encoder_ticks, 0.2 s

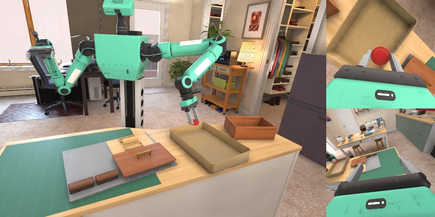R joints 0 36 46 144 -91 82 -3, 413 -347 1153, 78 57 -28, 57 -82 -8, 110. L joints -11 101 -17 122 -121 68 112, 414 561 884, 14 37 -92, 93 -37 -1, 55. Torso joints 634. Base. Camera 1338 579 1293, -91 -19 -36, -22 97 5
2053,2460,2568,3681,1015,2977,2013,110,1923,3195,1858,3442,673,2824,3327,55,634,0,0,2048

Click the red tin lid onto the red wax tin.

2053,2460,2569,3682,1016,2978,2014,110,2009,3302,1682,3435,717,2702,3381,45,634,0,0,2048
